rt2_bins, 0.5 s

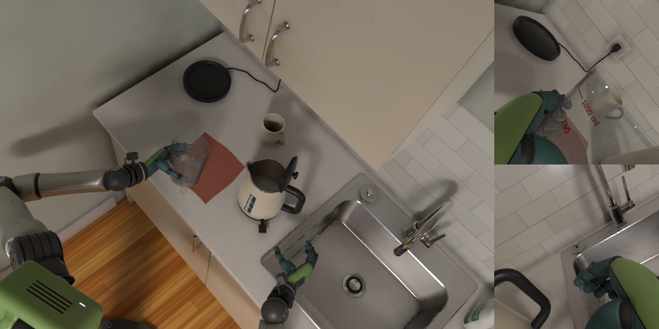R 695 32 136, 24 87 -43, 97 -26 0, 80, tips 15 -1 124, 21 94 126, 4 94 126, -13 95 121, -28 96 107. L 511 409 134, 84 -51 -19, -48 -85 20, 96, tips 14 10 123, 21 -115 118, 4 -111 123, -13 -110 120, -28 -106 101. Camera 246 -233 1530, 28 36 -89, 90 -42 11

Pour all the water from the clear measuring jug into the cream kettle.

0 128 128 128 128 128 128 44 128 128 128 128 128 128 128 128 128 128 128 128 128 128 128 128 41 147 107 133 64 8 128 129 128 128 129 129 128 128 128 128 129 128 128 128 128
